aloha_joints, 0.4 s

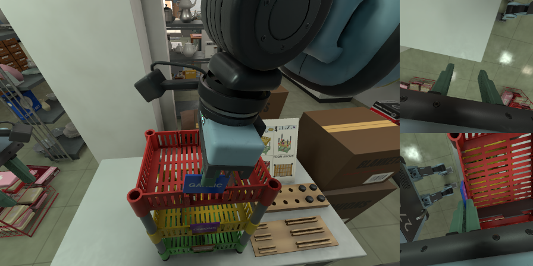R joints 132 27 -79 122 119 -89 11, 300 -42 448, 1 14 -99, 100 -4 0, 3. L joints 145 70 -116 120 -75 93 136, 383 347 354, -1 0 -100, -100 4 1, 45. Torso joints 471. Base. Head -7 40. Camera 155 -11 660, 76 -10 -64, -13 -99 0
[2.522, 1.218, -2.016, 2.100, -1.301, 1.615, 2.372, 0.41, 2.308, 0.466, -1.372, 2.121, 2.072, -1.549, 0.197, 0.03, 0.471, 0.000, 0.000, 0.000, -0.127, 0.697]

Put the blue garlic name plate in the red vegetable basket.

[2.522, 1.217, -2.016, 2.100, -1.301, 1.615, 2.372, 0.41, 2.300, 0.483, -1.373, 2.127, 2.067, -1.552, 0.186, 0.00, 0.471, 0.000, 0.000, 0.000, -0.127, 0.697]
